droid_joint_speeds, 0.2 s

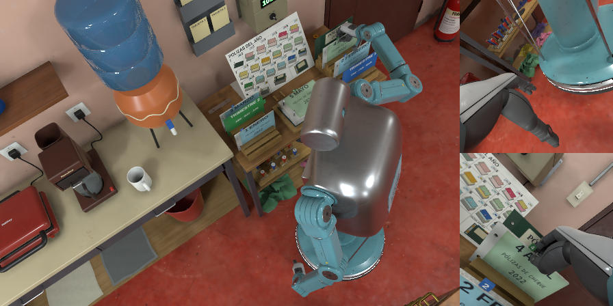R joints 142 143 -105 104 68 -55 -8, 256 -706 909, 26 -16 -95, 81 -51 31, 0, tips 18 50 119, 22 63 126, 4 63 127. L joints -16 14 8 51 83 -39 -128, 104 322 407, -8 12 -99, -57 81 14, 96, tips 15 12 123, 21 -106 124, 4 -106 125. Torso joints 242. Base. Camera -28 645 2327, 33 -37 -87, -90 -41 -17

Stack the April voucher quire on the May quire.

[-0.03, 0.01, 0.05, 0.04, 0.02, -0.03, 0.02, 1.00, 0.000, 0.000, 0.000, 0.000, 0.000, 0.000, 0.000, 0.000, 0.000, 0.00, 0.00, 0.00, 0.00, 0.00, 0.00, 0.00, 0.00, 0.000, 0.000, 0.000, 0.000, 0.000, 0.000, 0.000, 0.000, 0.000, 0.000, 0.000, 0.000, 0.00]
